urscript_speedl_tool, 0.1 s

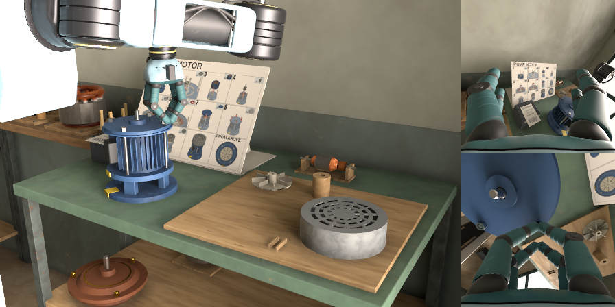R -151 280 1104, 0 100 1, 88 -1 48, 0, tips 19 -6 130, 19 7 131, -19 5 131, -19 -5 130. L -516 68 1336, 93 7 35, 35 -31 -88, 112, tips 19 66 131, 19 -66 131, -19 -66 131, -19 66 131. Base. Camera 472, 0 32 95, 100 1 0

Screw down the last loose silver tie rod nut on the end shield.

speedl(in_tool([0.008, -0.042, 0.001, 0.00, -0.01, 2.20]), a=5) # right
rq_move(255) # right
set_thumb([0.000, 0.000, 0.000]) # right
set_index([0.000, 0.000, 0.000]) # right
set_middle([0.000, 0.000, 0.000]) # right
set_ring([0.000, 0.000, 0.000]) # right
speedl(in_tool([0.000, 0.000, 0.000, 0.00, 0.00, 0.00]), a=5) # left
rq_move(0) # left
set_thumb([0.000, 0.000, 0.000]) # left
set_index([0.000, 0.000, 0.000]) # left
set_middle([0.000, 0.000, 0.000]) # left
set_ring([0.000, 0.000, 0.000]) # left
set_base([0.000, 0.000, 0.00])
